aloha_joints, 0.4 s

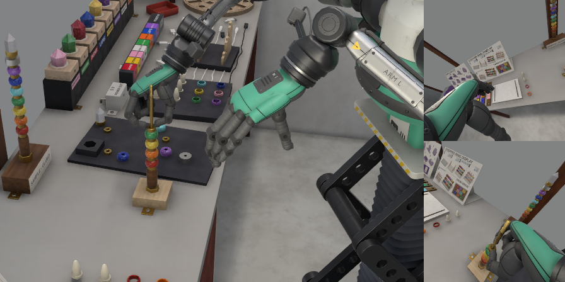R joints 73 58 -79 112 51 -54 73, 526 -131 981, 2 34 -94, 100 -6 1, 7, tips 17 31 107, 19 61 108, 7 45 62, -10 43 56, -22 42 51. L joints 88 74 -58 127 76 -89 49, 432 250 1174, 0 0 -100, -100 0 0, 96, tips 15 12 123, 21 -106 124, 4 -106 125, -13 -107 122, -28 -104 102. Torso joints 311. Base. Camera 712 1075 1751, -21 -81 -55, -97 23 4
[1.538, 1.295, -1.013, 2.210, 1.328, -1.554, 0.863, 1.00, 0.015, 0.012, 0.123, 0.021, -0.106, 0.124, 0.004, -0.106, 0.125, -0.013, -0.107, 0.122, -0.028, -0.104, 0.102, 1.282, 1.007, -1.384, 1.960, 0.898, -0.951, 1.269, 0.07, 0.017, 0.031, 0.107, 0.019, 0.061, 0.108, 0.007, 0.045, 0.062, -0.010, 0.043, 0.056, -0.022, 0.042, 0.051, 0.311, 0.000, 0.000, 0.000]

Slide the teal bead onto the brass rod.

[1.539, 1.294, -1.013, 2.211, 1.327, -1.556, 0.864, 1.00, 0.015, 0.012, 0.123, 0.021, -0.106, 0.124, 0.004, -0.106, 0.125, -0.013, -0.107, 0.122, -0.028, -0.104, 0.102, 1.228, 1.163, -1.377, 1.983, 0.953, -0.836, 1.161, 0.24, 0.016, 0.020, 0.107, 0.017, 0.074, 0.108, 0.006, 0.043, 0.072, -0.010, 0.041, 0.060, -0.022, 0.040, 0.055, 0.311, 0.000, 0.000, 0.000]
